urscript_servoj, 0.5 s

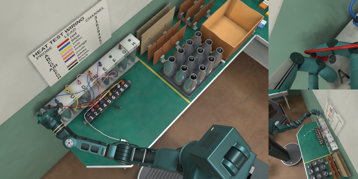R joints -19 46 51 64 32 106, 821 126 271, 91 -21 -35, -35 2 -93, 22, tips 0 29 105, 12 7 135, -12 7 135. Torso joints 627. Base. Camera 204 224 1505, 21 -33 -92, -84 -54 1
servoj([-0.3357, 0.8061, 0.8831, 1.1091, 0.5513, 1.8514])
rq_move(218)
set_thumb([0.000, 0.029, 0.105])
set_index([0.012, 0.007, 0.135])
set_middle([-0.012, 0.007, 0.135])
set_torso([0.627])
set_base([0.000, 0.000, 0.0000])

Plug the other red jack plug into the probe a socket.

servoj([-0.3317, 0.7971, 0.8777, 1.0887, 0.5604, 1.8973])
rq_move(243)
set_thumb([0.000, 0.029, 0.104])
set_index([0.005, 0.003, 0.128])
set_middle([-0.005, 0.003, 0.128])
set_base([0.000, 0.000, 0.0002])
